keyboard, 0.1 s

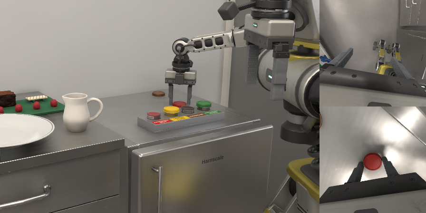R 91 502 1842, 0 100 0, 99 0 -16, 55. L 192 207 892, 0 100 0, -19 0 98, 110. Base. Camera 516, 1 27 96, 100 -3 0

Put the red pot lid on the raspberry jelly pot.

R> x3
